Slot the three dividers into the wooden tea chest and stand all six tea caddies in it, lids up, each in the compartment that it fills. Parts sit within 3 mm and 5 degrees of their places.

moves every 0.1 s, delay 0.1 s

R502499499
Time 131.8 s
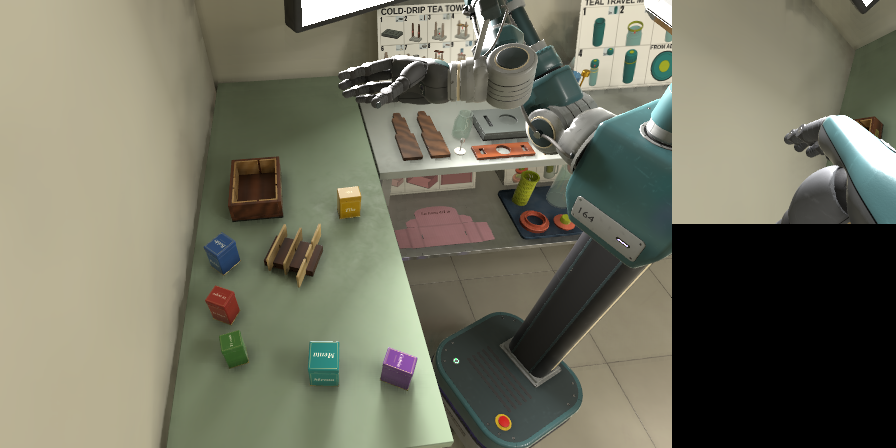C548 R513579400410513459461517590096t515488623i521606624m504606625r487607622l472604602e571557474

hold
Ri501500500r500489501l500498501
Ri502500500m501500500r500458494l502476507
Rm502500500r502436467l506446496
Rr503448447l507438468
Ri501500500r502477454l504461454
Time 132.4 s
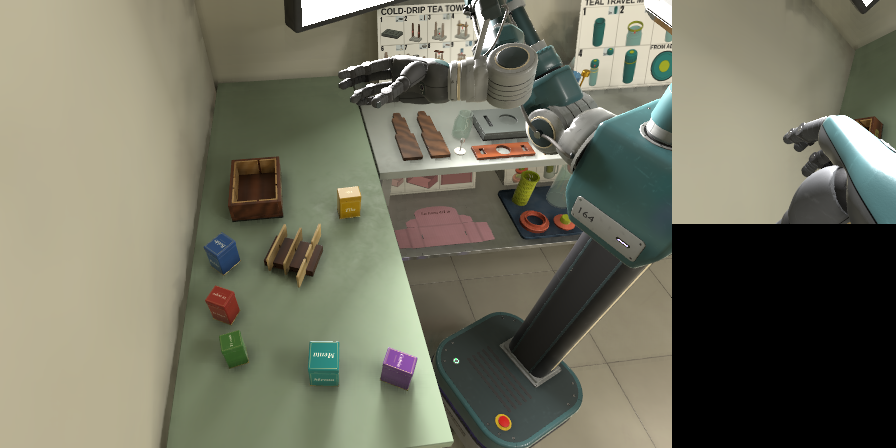C548 R513579400410513459461517590096t515488623i523605624m505606625r488564615l474579609e571557474

Rr501496475l502488462
Rr500500493l500501483
Rr500500498
R501497500r500500498
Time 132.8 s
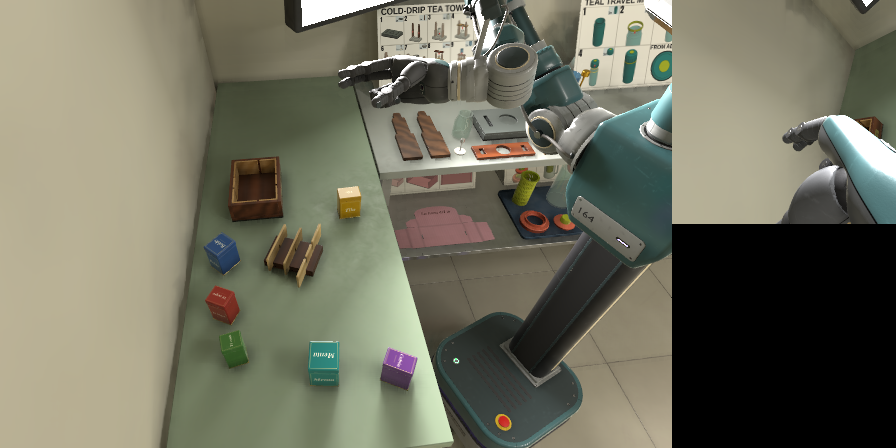C548 R513579400410513459461517590096t515488623i524605624m506606625r490540568l478539561e571557474

R502491500l501500499e500494503
R502482499e499484502
R502475499e500478502
R502472499e502479503
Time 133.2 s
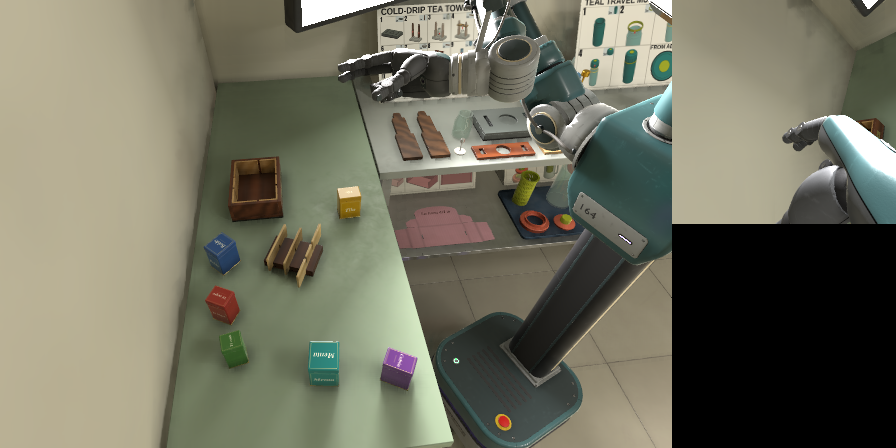C548 R513575400410512459461517590096t515488623i524605624m506606625r490540566l479539560e571553474

R502474499e501480503
R502476499e500481502
R501479499e500481502
R501483500e499482502
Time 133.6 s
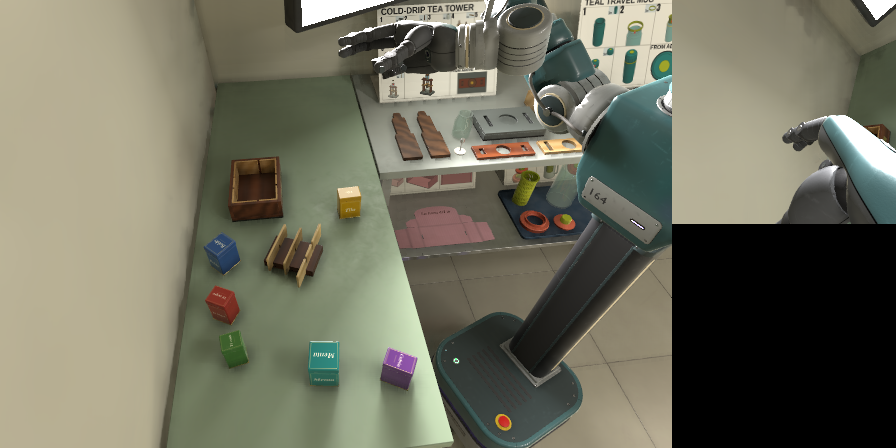C548 R513564400410513459461517590096t515488623i524605624m506606625r490540566l479539560e572544474

R502490500e497487502
Re498496502
hold
hold
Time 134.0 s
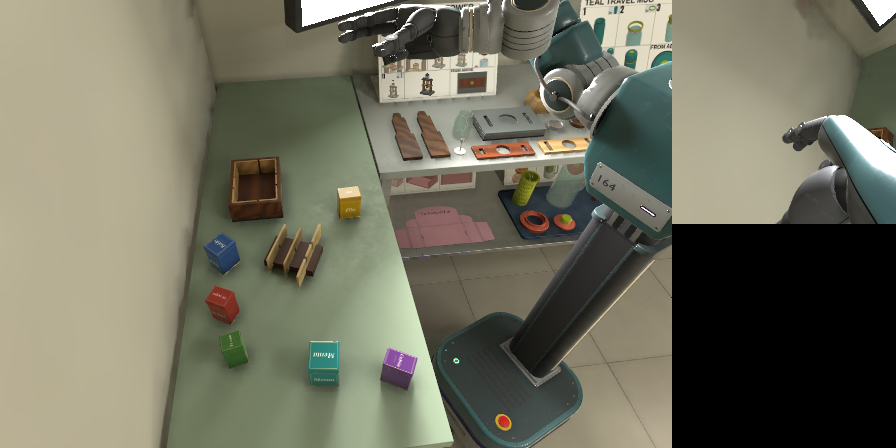C548 R513560400410513459461517590096t515488623i524605624m506606625r490540566l479539560e571537474

R502498499
hold
B503500494
B510502480
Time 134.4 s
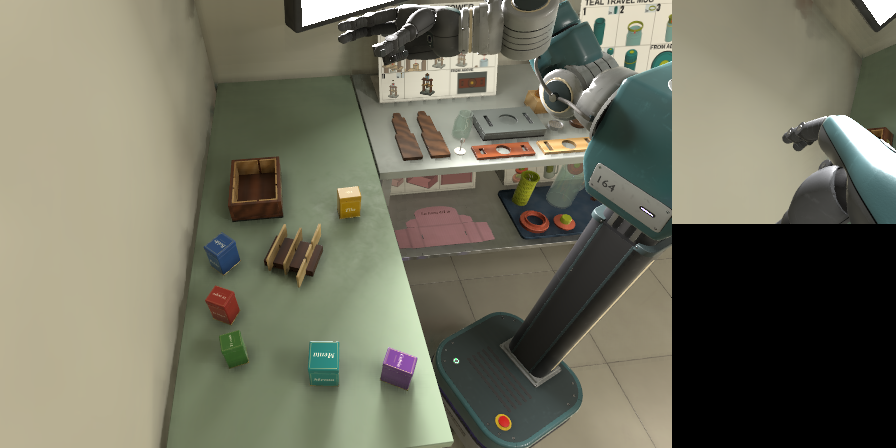C548 R513560400410513459461517590096t515488623i524605624m506606625r490540566l479539560e571538474

B520503462
B528504447
B534503437
B536503432
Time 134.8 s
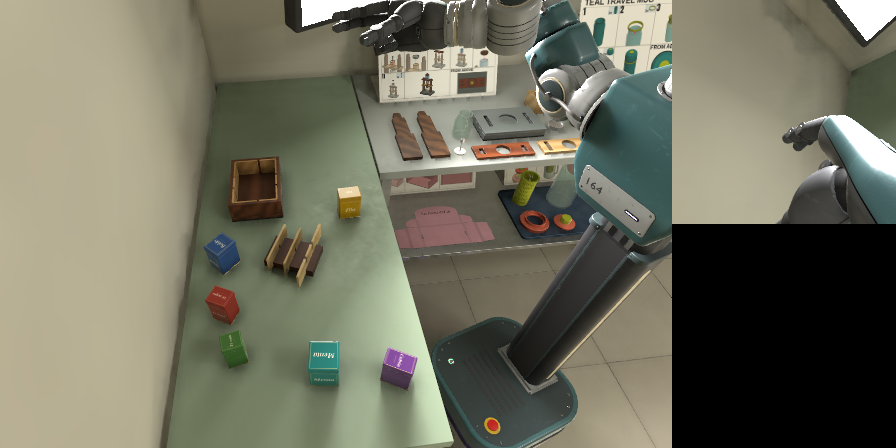C548 R508560410406512469472517594096t515488623i524605624m506606625r490540566l479539560e574537476

B535503432
B531504439
B525503451
B517502467
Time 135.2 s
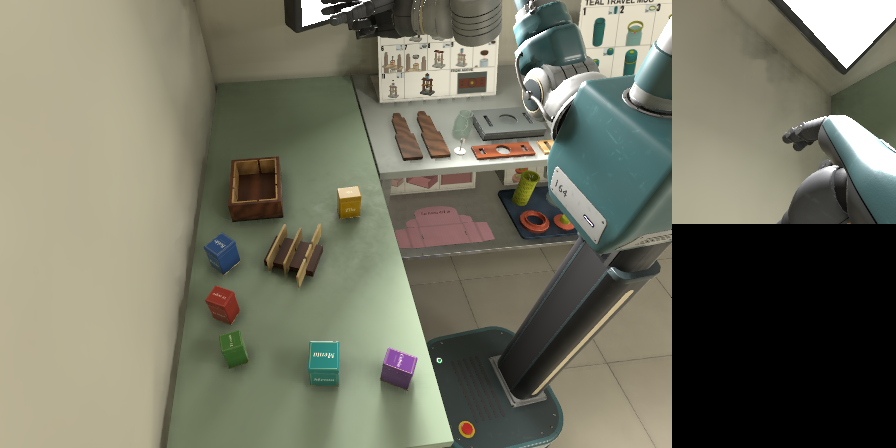C548 R501560428402513487490517598096t515488623i524605624m506606625r490540566l479539560e579538480

B508501485
hold
hold
hold
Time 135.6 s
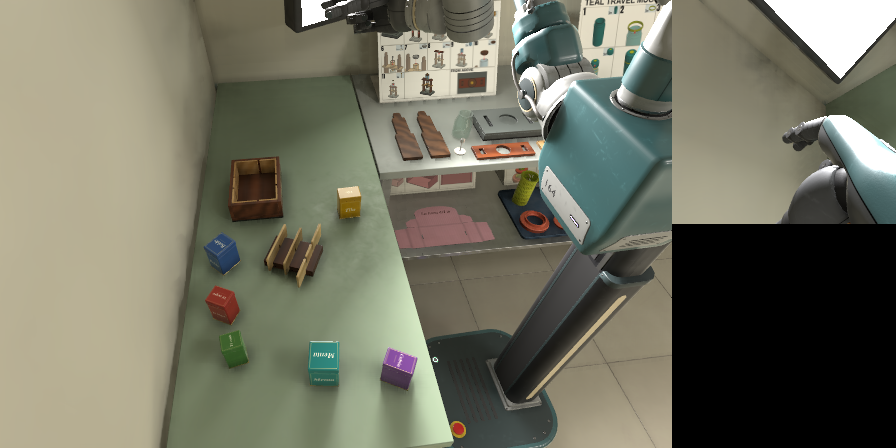C548 R501560432401512492494517598096t515488623i524605624m506606625r490540566l479539560e581538481

hold
hold
hold
hold
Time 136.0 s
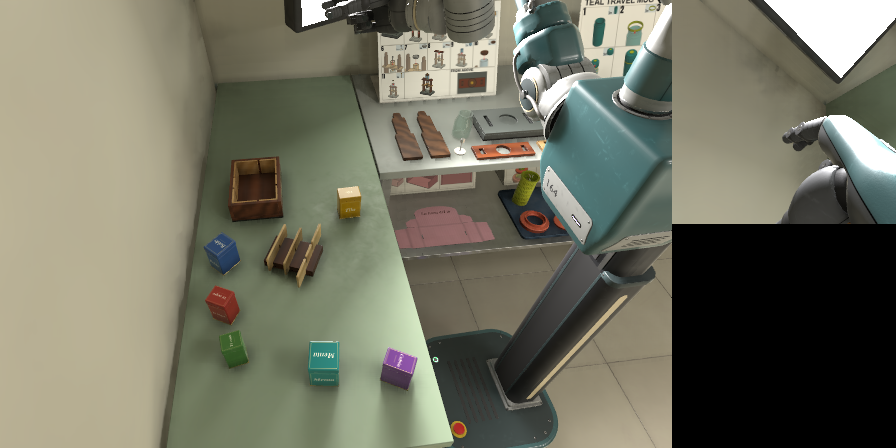C548 R501560431401513492494517598096t515488623i524605624m506606625r490540566l479539560e581537481

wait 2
R501502499498500499500
R500507500496499497500e502506504
R499513501492499495500e504507507
R499519502488499494500e506509509
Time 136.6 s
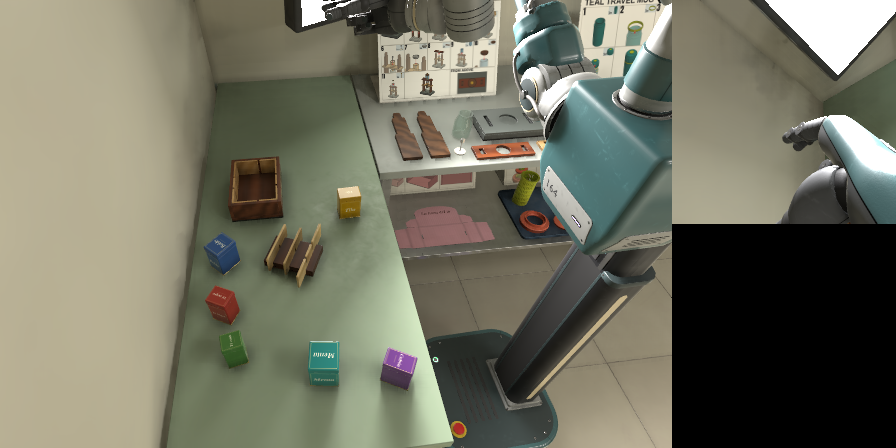C548 R500562432402515490494521597096t515488623i524605624m506606625r490540566l479539560e581539482

R499525502484499492500e507512511
R500530500480498490500e508515513
R501534497476498488500e508518514
R502537493471498487500e509520515
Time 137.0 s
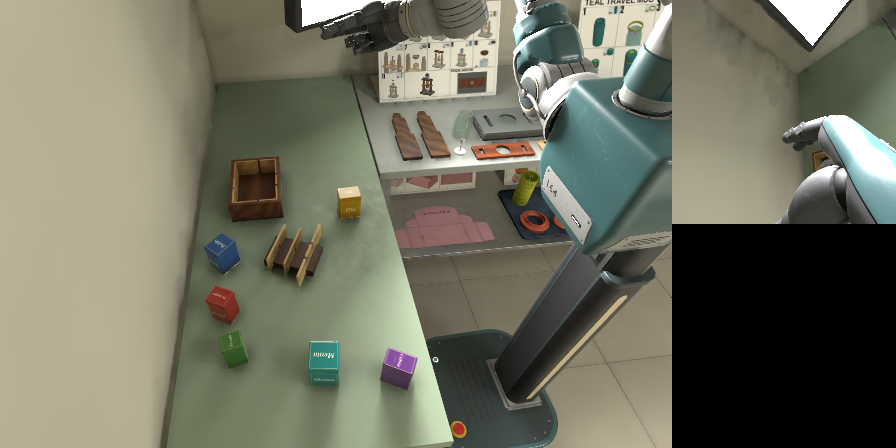C548 R499572432404522485495542591096t515488623i524605624m506606625r490540566l479539560e583542485

R504538488466499486500e509523516
R506537481461500485500e508526517
R509534475456501485500e508529517
R509527468452502485500e508532518
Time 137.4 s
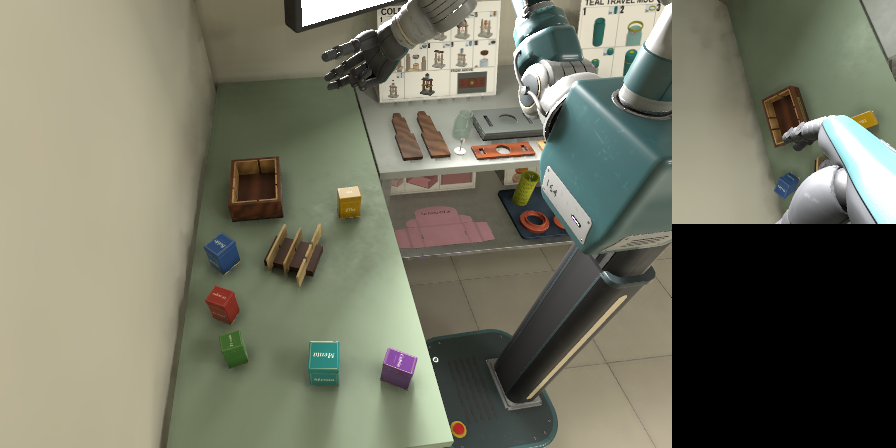C548 R501588427409530471507579561096t515488623i524605624m506606625r490540566l479539560e586549490

R509518463448503484500e506535516
R508508459444505483500e503539515
R505496459441507482500e501541514
R500485462439509480500e498542512
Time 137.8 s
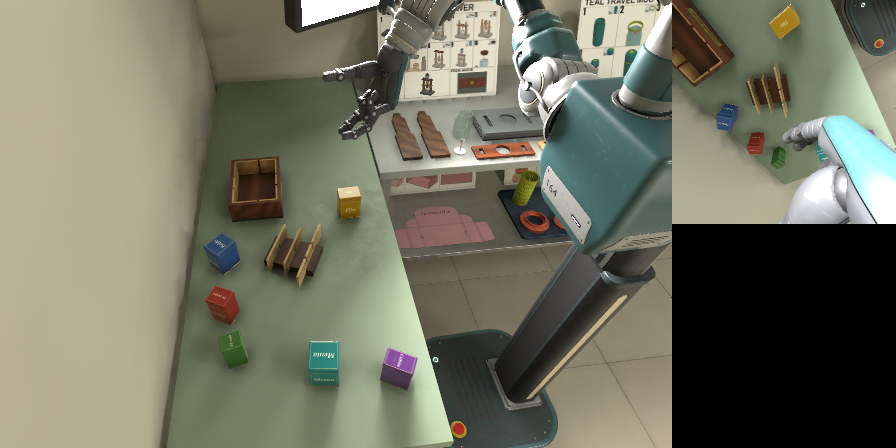C548 R504596413413522455529595491096t515488623i524605624m506606625r490540566l479539560e588561496

R494476468438511478500e495543510
R487470476437513476500e491544507
R479468486437515474500
R471472496439517472500
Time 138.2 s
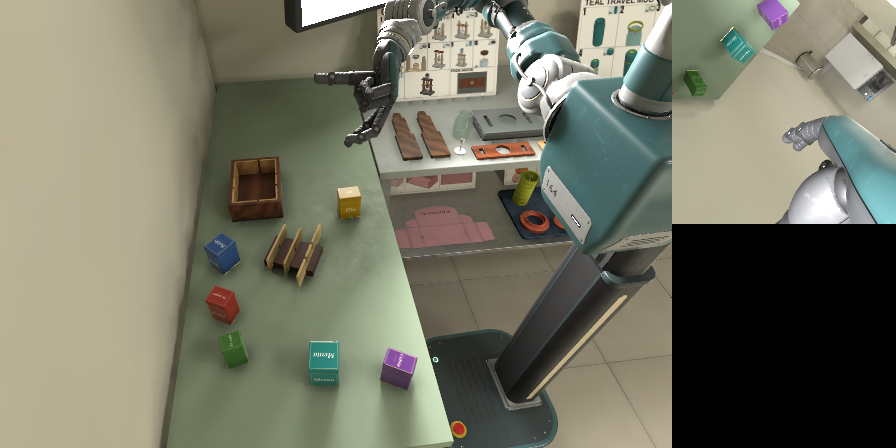C548 R501585400410509457543529415096t515488623i524605624m506606625r490540566l479539560e586581500

R465480504441517470500
R461491510444518467500
R458505513447518465500
R459518511452518463500
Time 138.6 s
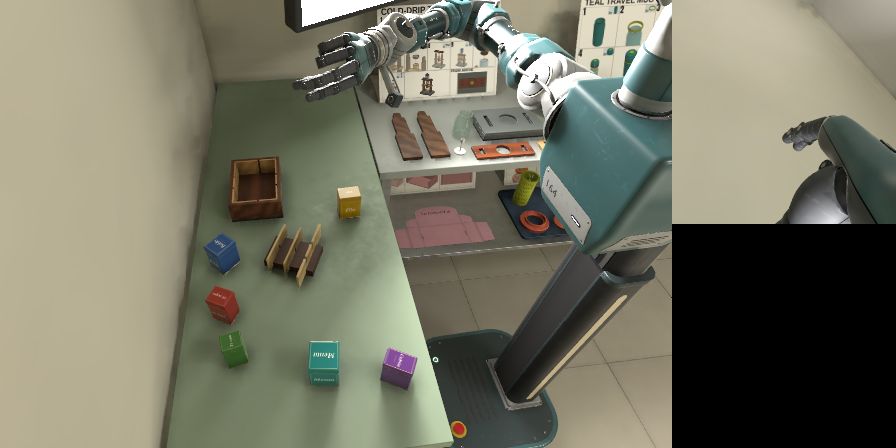C548 R488580403407519468518449416096t515488623i524605624m506606625r490540566l479539560e581592500

R462534508457518462500e475528490
R468545504462518461500e475523488
R476554499467517461500e476521487
R485560494473516461500e477517487
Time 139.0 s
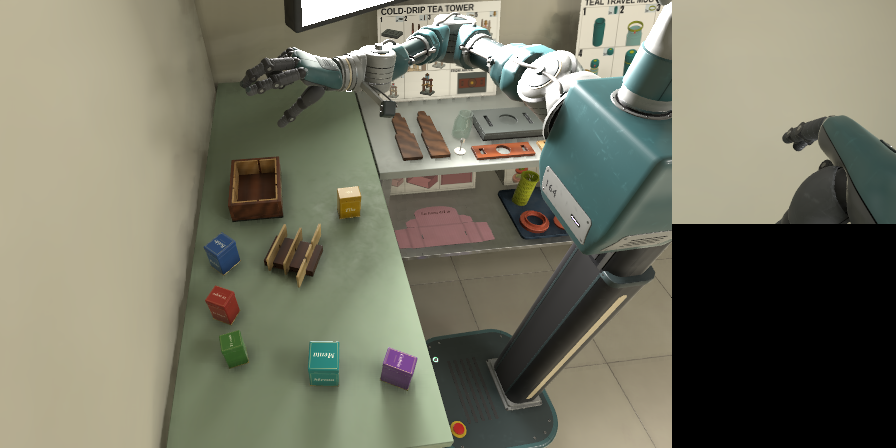C548 R471597407422554468454416471096t515488623i524605624m506606625r490540566l479539560e567606494

R493561491479516463500e477513487
R501559490485515465500e479511487
R507555490490513468500e481507488
R512549490494511471500e483504489
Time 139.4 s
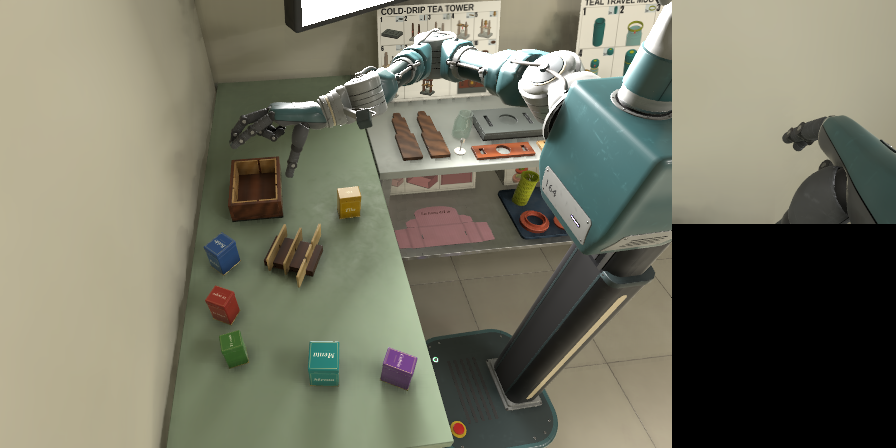C548 R469623404450578463415448506096t515488623i524605624m506606625r490540566l479539560e558611488

R515543491497510474500e484502490
R517537491499509477500e486503491
R517530493500507480500e488503491
R516524494501506484500e490502493
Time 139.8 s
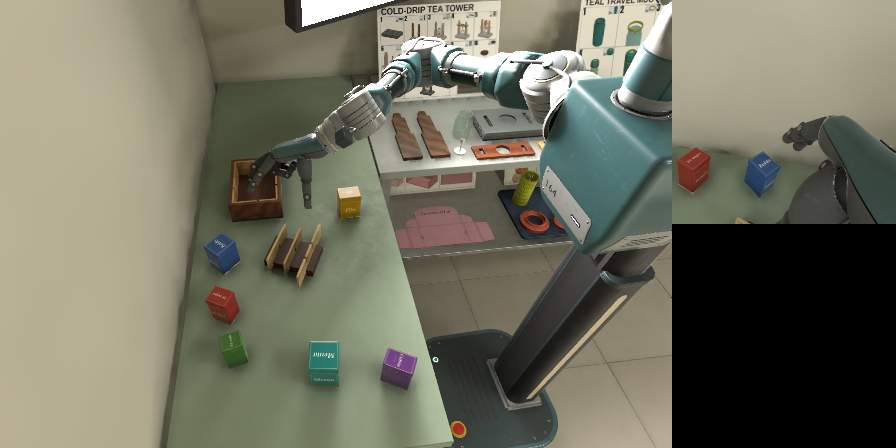C548 R476641400476590465404482521096t515488623i524605624m506606625r490540566l479539560e552612484

R514519495501504487500e492500494
R512513496501503490500
R508507497501502494500
hold
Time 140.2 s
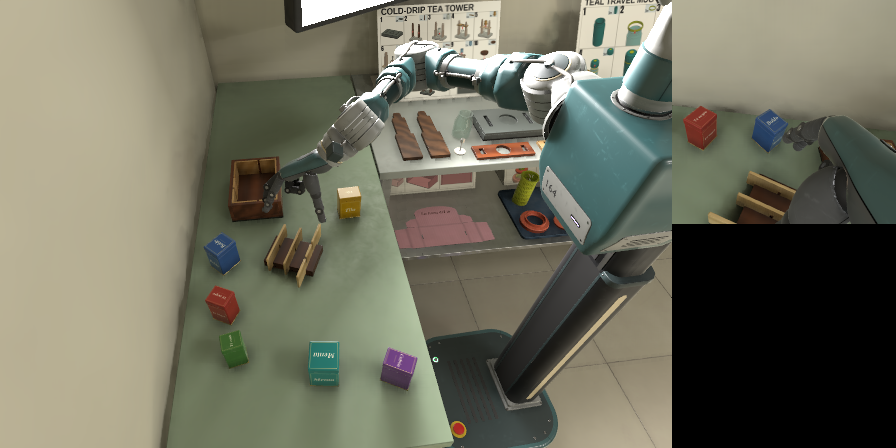C548 R481648399489594466403498526096t515488623i524605624m506606625r490540566l479539560e550612482

R502501499
hold
hold
hold
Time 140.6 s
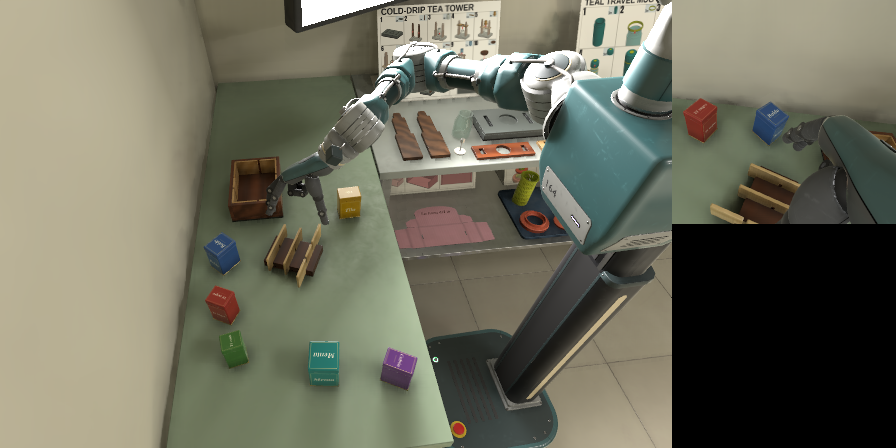C548 R482649399491594467404500527096t515488623i524605624m506606625r490540566l479539560e549613482

hold
hold
R502498499
hold
R502499498
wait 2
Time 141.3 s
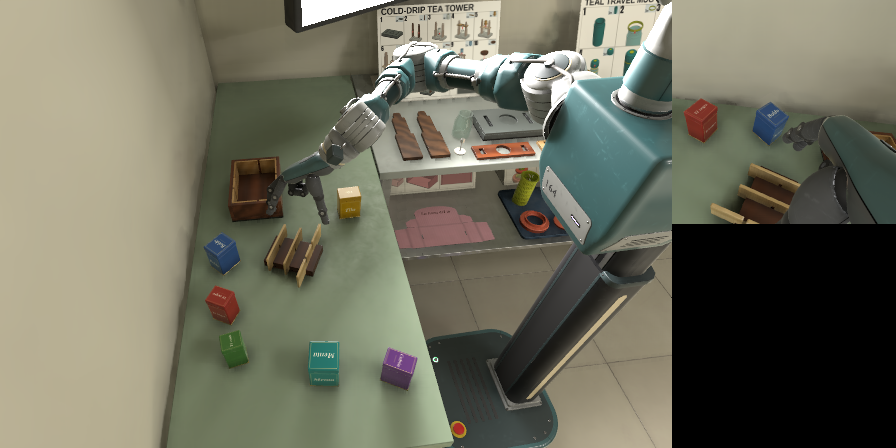C548 R483649399491594467404500527096t515488623i524605624m506606625r490540566l479539560e549613482

R503509500t500503501i500494501m500497500
R505520500500500499500t500509501i500488501m500491500
R508532499t500512501i500486501m500488500
R509538498t500511500i500488500m500488500
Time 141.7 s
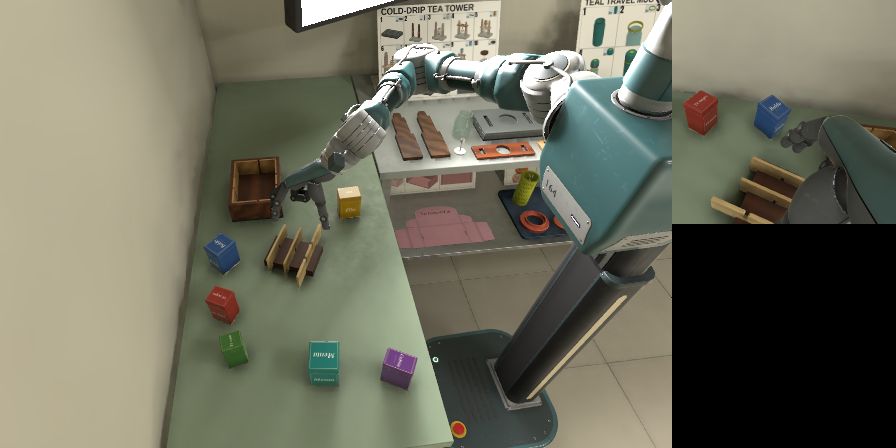C548 R484654399492594467404501527090t515494624i524596626m506600625r490540566l479539560e550614482

R509535499t500511500i500489500m500488500
R507527499t500513500i500489500m500488500e505506501
R504514499500500500500t500514500i500489500m500488500
Rt500512500i500488500m500488500
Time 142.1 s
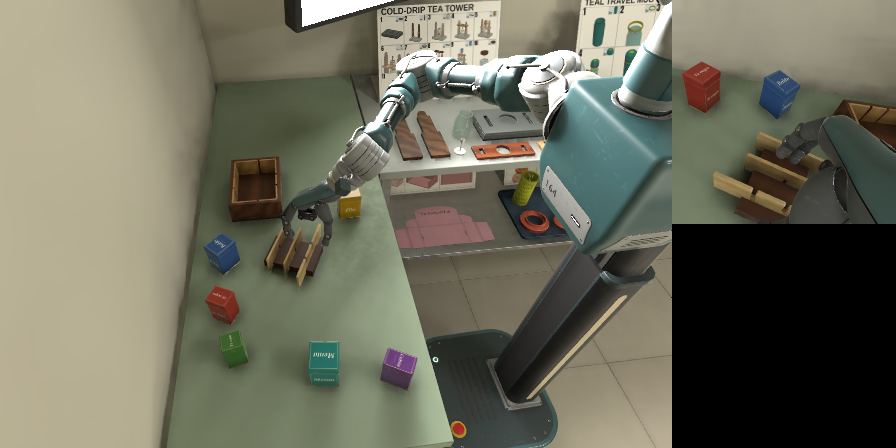C548 R486668399492594467404501527060t515508624i524582626m506585625r490540566l479539560e553619482

Rt500511500i500488500m500488500
Rt500510500i500487500m500488500
Rt500509500i500489500m500488500
Rt500510500i500494500m500490500
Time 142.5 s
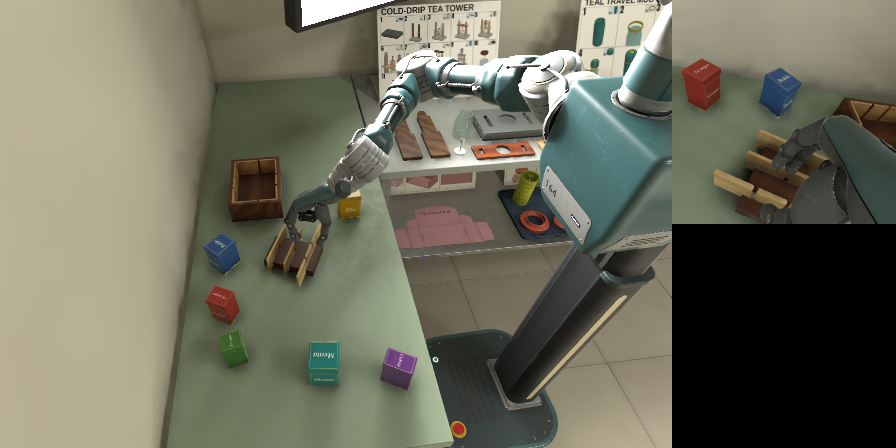C548 R486668399492594467404501527032t515522624i524567626m506570625r490540566l479539560e553619482

Rt500509500i500497500m500495500
Rt500504500m500497500
R501500499t500499500i500499500
R501507500t500504499i500497499m500496499r500500499l500500499
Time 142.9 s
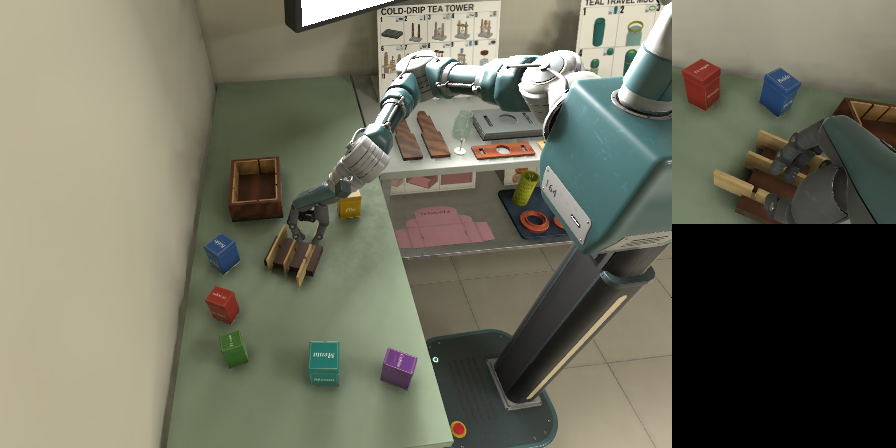C548 R486668399492594467404501527017t515530624i524562626m506563626r490540566l479539560e553619482

R501515500t500502500i500499500m501499500r500501500
R501521500r500501500
R501521499i500501500m500501500r500500501
R501520499l500500501
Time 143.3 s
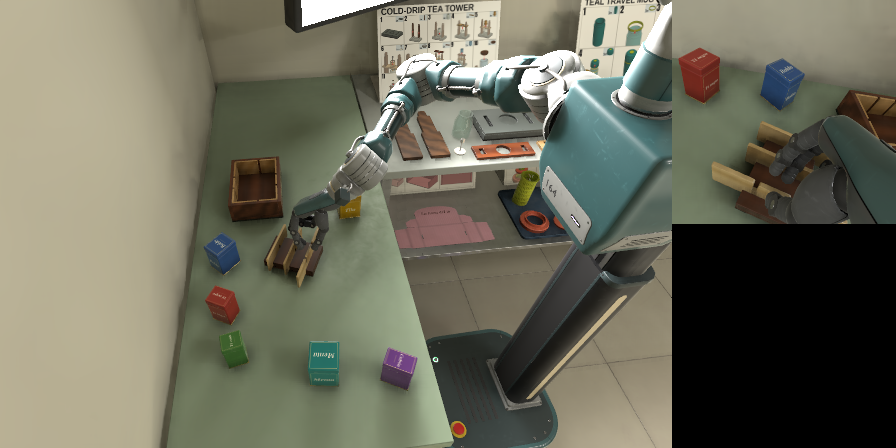C548 R486676399492594467404501527014t515532624i524561626m507561625r490541566l479539559e554622481

R501517499t500502500i500497500m500497500
R501510500500501501500t500505500i500495500m500495500
R501504499t500505500
Rt500505500i500494500m500495500
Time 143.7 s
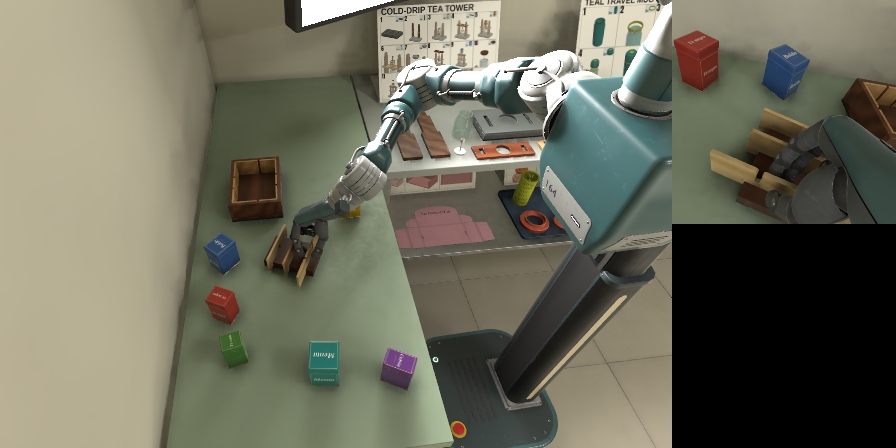C548 R486681399491594467404500527007t515535625i524557625m506557625r490540567l479539560e554624480

R501499499t500505500i500495500m500495500
Rt500505500i500494500m500495500
R501498499t500502499i499498499m500499499
R501491499t500508497i499496498m500498498r500500498l500500499
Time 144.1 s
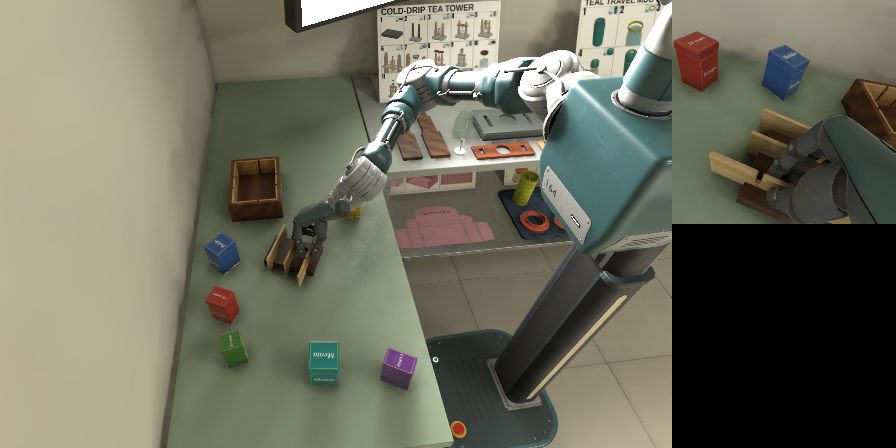C548 R486681399491594467404500527002t515537625i524554626m506554626r490540567l479539560e554624480

R500481500t501513495i498495497m499496497r500500497l501500497
R497468505500499500500t502514495i499494498m499494498
R494459511500497500500m499494497r500500497e501475512
R486461523500495500500i499493498r500500497l501500497
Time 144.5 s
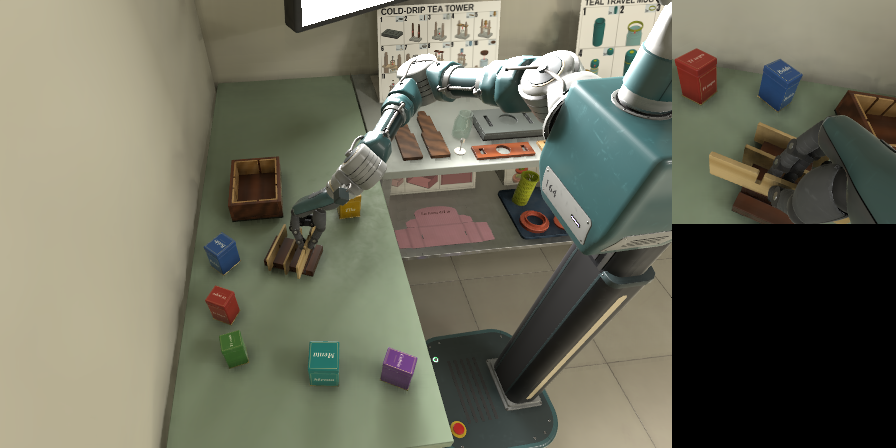C548 R485671400491594467404500526001t515539624i524554626m506555625r490540564l479539557e554621482

R477470536501493499500i498493497
R471484545501491499500r500500497
R470495548500489500500r500500497l500500498
R469502550500489500500
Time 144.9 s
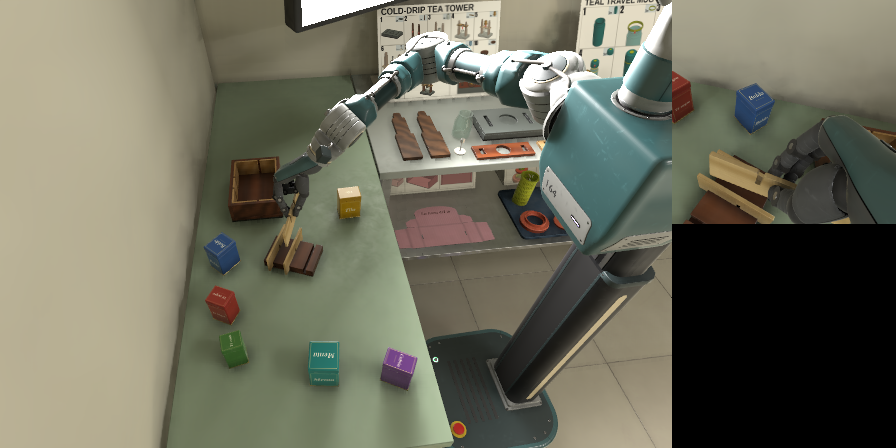C548 R474661418497594466401501513000t515539624i524554625m506554625r490540560l479539554e559609489

R469503550500490500500r500501497l500500498
R469503550500490500500
R470503549500490501500
R472504546500490501500t501512496r499501499l500501499
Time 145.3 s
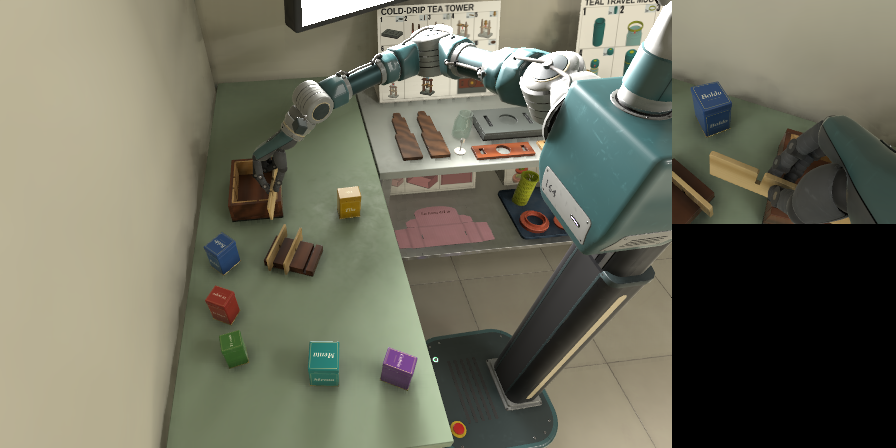C548 R462662437501594466400501501000t515539624i524554625m506554625r491540558l479540553e560607490

R474504542500491500500
R480502533500492500500
R487501523501494500500r500501499l500501499
R494500512
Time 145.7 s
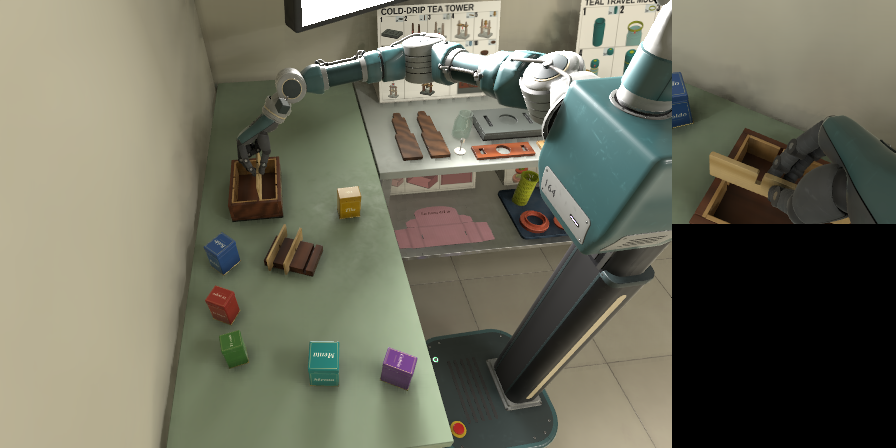C548 R451664454505594466401501488000t515539624i524554625m506554625r490541557l478541552e554610486

hold
hold
hold
R501499499500500501500
R501499499501502503500
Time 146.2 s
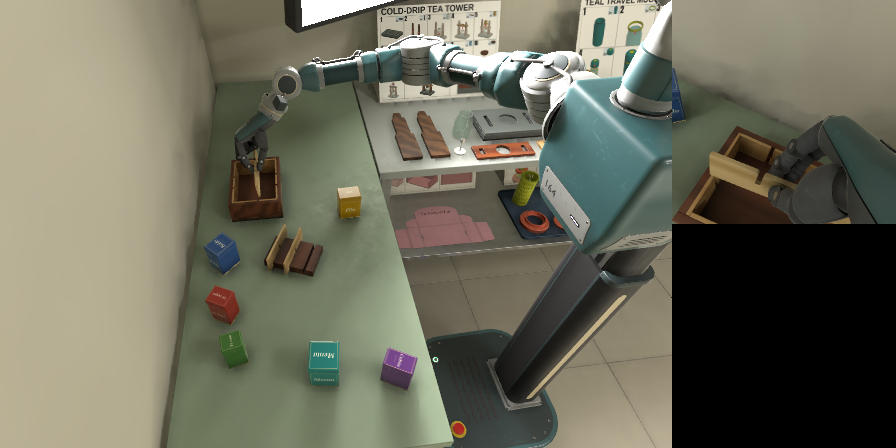C548 R450664455505594466401501487000t515539624i524554625m506554625r490542556l478541551e553611485

R502499499503503505500
R503499498504503505500e506495505
R502500498503502504500
R501502498501502503500
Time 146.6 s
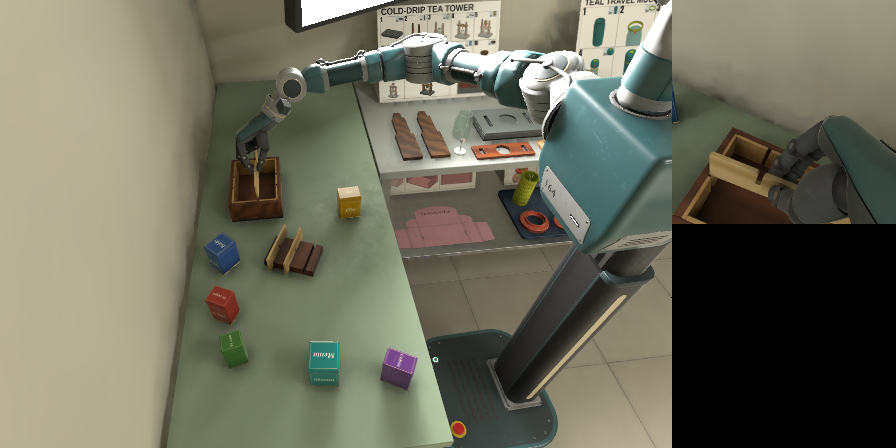C548 R450664455499595469401496490000t515539624i524554625m506554625r490542556l478541551e555609487

R502504498
R502504499
R502504499
R502503498
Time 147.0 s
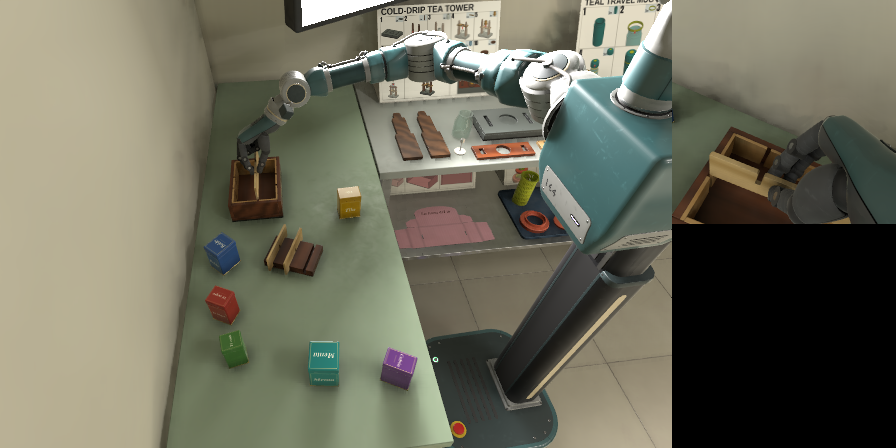C548 R450665455496595470401494492000t515539624i524554625m506554625r490542556l478541551e556609488

R502501497
R501501497499500500500
R501501499498500500500
R501501500498500500500
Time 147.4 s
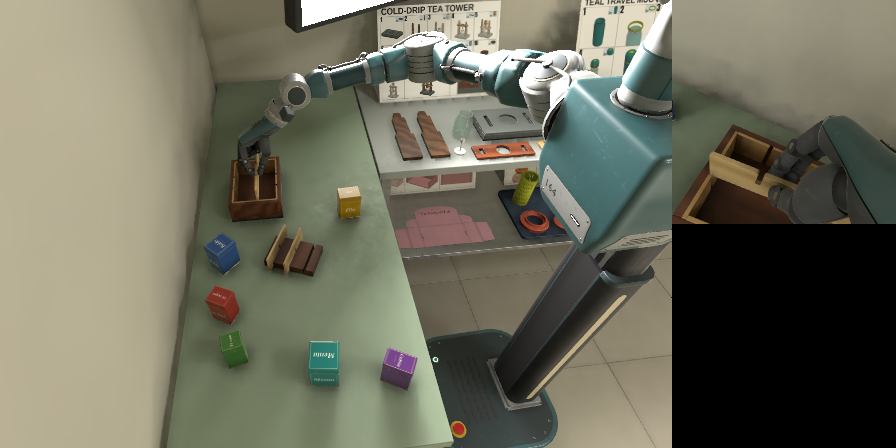C548 R450667455496595469401494492000t515539624i524554625m506554625r490542556l478541551e556610487

R501501500498499500500
R501501499498499500500
R501500499
R501501500499500500500
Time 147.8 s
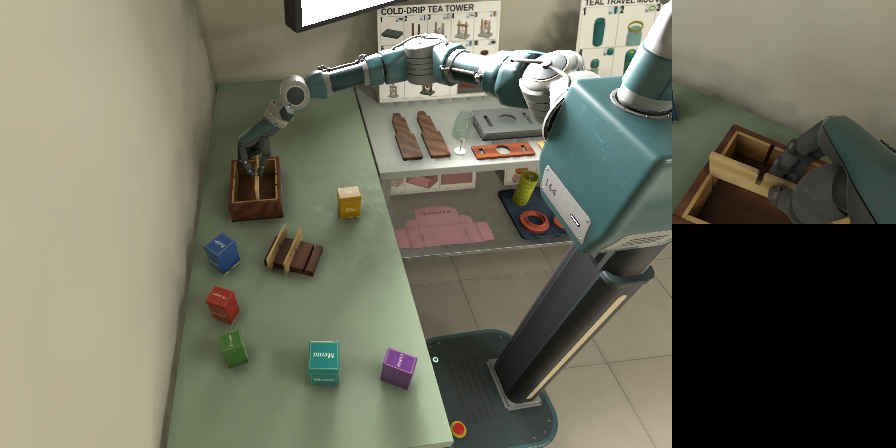C548 R450668455497594466401494491000t515539624i524554625m506554625r490542556l478541551e556611487

R501501500
R501501500
hold
hold
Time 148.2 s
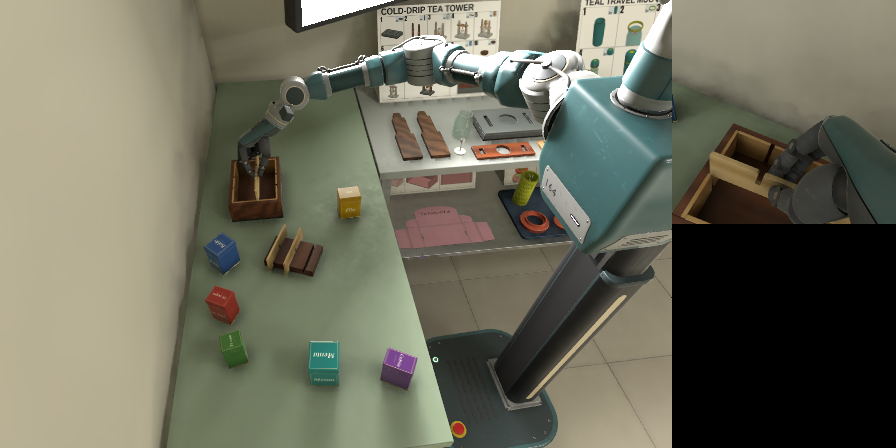C548 R450668455497594465401494491000t515539624i524554625m506554625r490542556l478541551e556611487

hold
R502500499
R502502499
R502504499499500500500
R501504499
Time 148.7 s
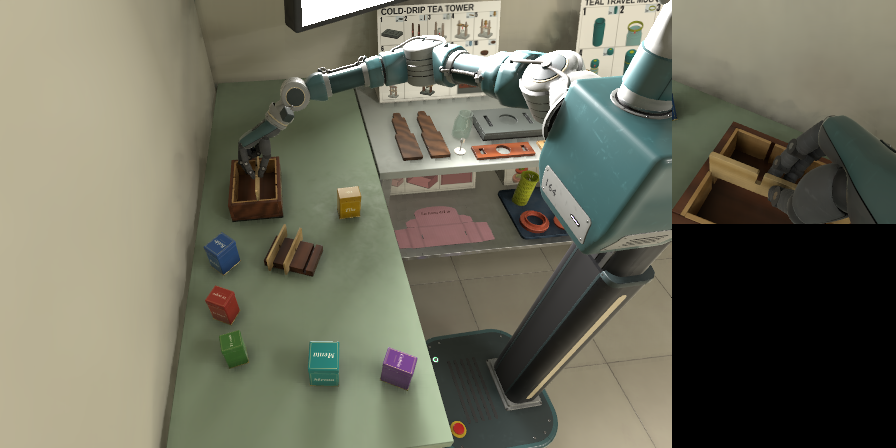C548 R450669455497594465401494491000t515539624i524554625m506554625r490542556l478541551e556612487

R501504499
R502504499
R502505499
R501505499
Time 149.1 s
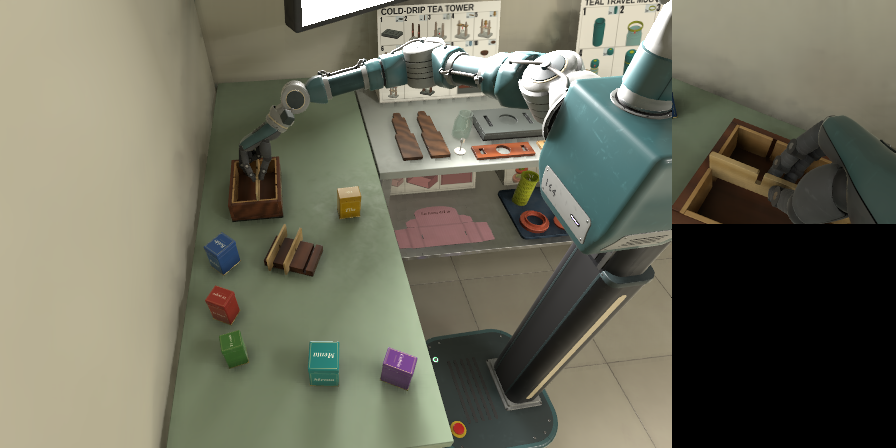C548 R450671455497593465401494492000t515539624i524554625m506554625r490542556l478541551e556613486

R501505499
R501504498
R502504498
R502504499
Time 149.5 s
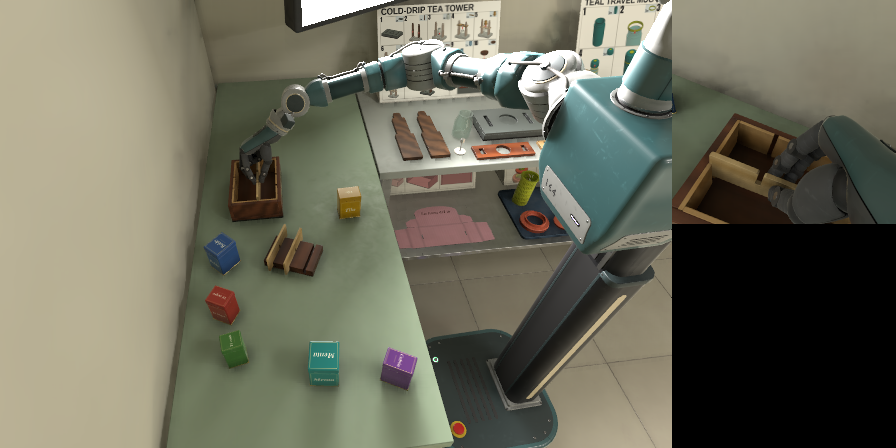C548 R450674455497593465401494492000t515539624i524554625m506554625r490542556l478541551e556614486

R502504499
R501505499
R501505499
R502505499
